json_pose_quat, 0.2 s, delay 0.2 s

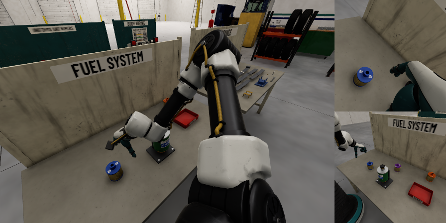R 427 -263 308, 0 0 -100, 100 0 0, 96, tips 15 -12 123, 23 106 124, 6 106 125, -10 40 66, -21 39 60. Base. Camera 44 -74 806, 48 -64 -60, -80 -60 0
{"arm": {"position": [0.427, -0.263, 0.308], "rotation": [0.001, -0.707, -0.707, 0.000], "gripper": 0.096, "thumb": [0.015, -0.012, 0.123], "index": [0.023, 0.106, 0.124], "middle": [0.006, 0.106, 0.125], "ring": [-0.010, 0.040, 0.066], "little": [-0.021, 0.039, 0.060]}, "base": [0.000, 0.000, 0.000]}

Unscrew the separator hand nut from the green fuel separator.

{"arm": {"position": [0.427, -0.264, 0.308]}, "base": [-0.009, -0.020, 0.026]}
